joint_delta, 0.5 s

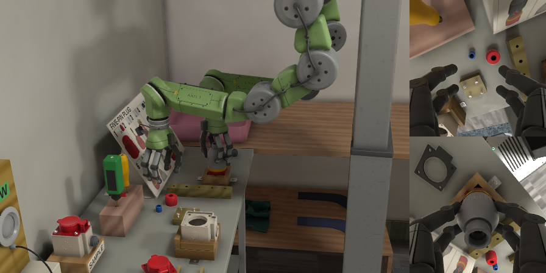R joints -29 -16 30 88 135 127 22, 376 -34 873, 0 1 -100, -78 62 0, 45, tips 19 -30 145, 18 31 146, -18 29 145, -18 -28 145. L joints 0 -18 60 57 42 -122 113, 477 200 909, 0 0 -100, -32 -95 0, 62, tips 18 39 146, 18 -39 146, -18 -39 146, -18 39 146. Torso joints 826. Base. Camera -68 1493 1582, 28 -89 -37, -96 -28 -4

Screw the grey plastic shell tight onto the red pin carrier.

R499499500501498502509507t500496500i500504501m500505501r500495500 L500500500500500500500501t500500500i500499500m500499500r500501500 B500500500
